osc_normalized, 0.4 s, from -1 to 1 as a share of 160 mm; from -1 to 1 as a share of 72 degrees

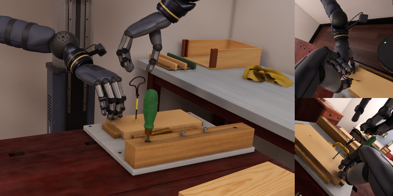R 432 -91 38, 36 14 -92, 86 32 39, 1, tips 15 39 124, 21 56 125, 4 56 125, -12 57 121, -28 58 110. L 449 -39 157, 0 0 -100, 60 80 0, 29, tips 15 -25 124, 21 -69 125, 4 -69 125, -13 -70 121, -28 -71 110. Base. Camera 1334 -536 391, -82 49 -29, 49 87 7

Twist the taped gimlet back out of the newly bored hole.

[0.000, 0.000, 0.000, 0.000, 0.000, 0.000, 0.61, 0.000, 0.000, 0.000, 0.000, 0.000, 0.000, 0.000, 0.000, 0.000, 0.000, 0.000, 0.000, 0.000, 0.000, 0.000, 0.072, 0.037, 0.005, 0.001, -0.001, -0.593, 0.40, 0.000, 0.000, 0.000, 0.000, 0.000, 0.000, 0.000, 0.000, 0.000, 0.000, 0.000, 0.000, 0.000, 0.000, 0.000, 0.000, 0.000, 0.000]
